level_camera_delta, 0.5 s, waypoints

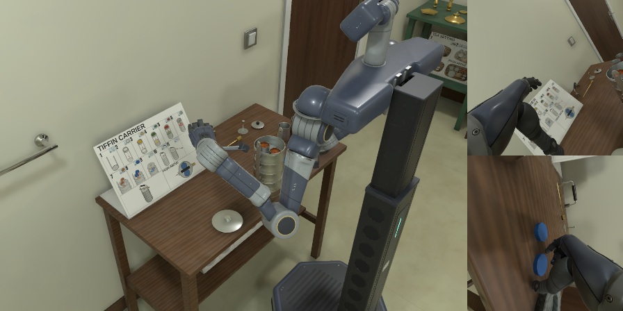R 290 1240 1581, 17 84 52, -95 0 31, 45, tips 15 5 124, 14 88 126, 6 43 74, -10 41 66, -22 39 60. L -89 899 1188, -11 87 49, 19 50 -85, 96, tips 15 28 114, 21 -121 115, 4 -122 116, -13 -122 112, -28 -118 91. Base. Camera 1255, 0 62 79, 100 0 0

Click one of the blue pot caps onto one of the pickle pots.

R500502501500500500481t501515499i501487499m500500497r500500497l501500497 L500500500t500500500m500500500r500500500l501500500 B500500500
